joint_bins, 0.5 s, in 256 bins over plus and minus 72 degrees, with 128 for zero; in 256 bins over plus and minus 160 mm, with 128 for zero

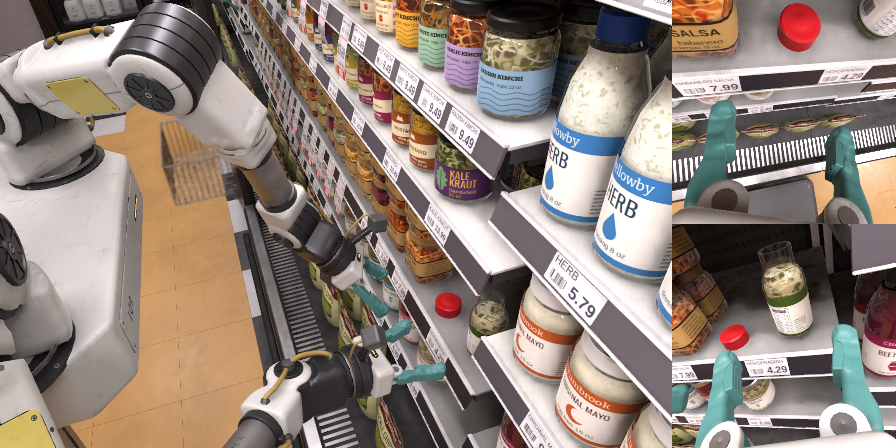R joints 84 130 45 109 120 42 -75, 489 -121 70, 97 16 -18, 16 -99 0, 72. L joints -44 70 -24 110 -13 -37 -143, 485 28 46, 60 -22 -77, -34 -94 0, 72. Torso joints 842. Camera 296 -539 649, 17 78 -61, 96 -28 -8

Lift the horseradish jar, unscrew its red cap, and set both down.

done
